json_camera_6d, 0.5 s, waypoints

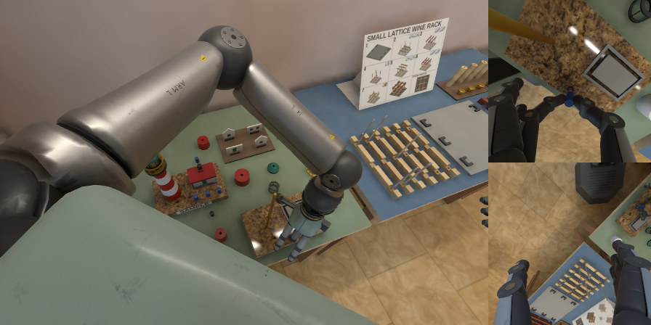R 491 108 363, 0 54 84, -90 -37 23, 126, tips 0 -75 145, 23 74 147, 0 74 147, -23 74 147. L 158 200 653, -3 59 81, 61 -63 48, 9, tips 0 14 145, 23 -78 145, 0 -13 147, -23 -78 145. Base. Head 26 57. Camera 1530, 0 -54 -84
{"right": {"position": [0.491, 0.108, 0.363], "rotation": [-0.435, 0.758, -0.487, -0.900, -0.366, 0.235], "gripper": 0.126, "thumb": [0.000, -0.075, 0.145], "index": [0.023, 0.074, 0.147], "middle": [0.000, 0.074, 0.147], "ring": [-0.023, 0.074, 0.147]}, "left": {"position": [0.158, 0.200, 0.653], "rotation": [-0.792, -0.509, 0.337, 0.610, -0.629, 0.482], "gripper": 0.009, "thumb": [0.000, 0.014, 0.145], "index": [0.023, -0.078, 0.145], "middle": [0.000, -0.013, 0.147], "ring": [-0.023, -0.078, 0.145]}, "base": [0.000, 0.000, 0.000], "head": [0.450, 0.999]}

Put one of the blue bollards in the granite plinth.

{"right": {"position": [0.491, 0.108, 0.363], "rotation": [-0.435, 0.758, -0.486, -0.900, -0.365, 0.236], "gripper": 0.126, "thumb": [0.000, -0.075, 0.145], "index": [0.023, 0.074, 0.147], "middle": [0.000, 0.074, 0.147], "ring": [-0.023, 0.074, 0.147]}, "left": {"position": [0.155, 0.204, 0.662], "rotation": [-0.792, -0.506, 0.343, 0.610, -0.628, 0.483], "gripper": 0.000, "thumb": [0.000, 0.005, 0.141], "index": [0.023, -0.077, 0.145], "middle": [0.000, -0.001, 0.141], "ring": [-0.023, -0.077, 0.145]}, "base": [0.000, 0.000, -0.001], "head": [0.449, 0.999]}
